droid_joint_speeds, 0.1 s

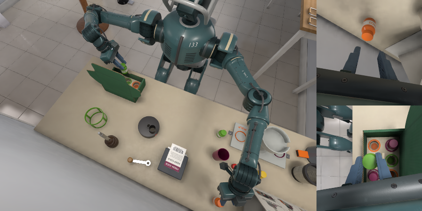R joints 110 82 -86 122 -49 92 -55, 309 -256 970, -11 49 -87, 98 20 -1, 28. L joints 101 36 -107 40 88 -64 33, 701 449 899, 45 22 -87, -45 90 0, 38. Torso joints 253. Base. Camera 719 131 1612, -38 -16 -91, -41 91 1

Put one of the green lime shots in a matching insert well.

[-0.34, 0.15, -0.17, 0.17, -0.30, -0.33, -0.24, 0.78, 0.00, 0.00, 0.00, 0.00, 0.00, 0.00, 0.00, 0.65, 0.000, 0.000, 0.000, 0.00]
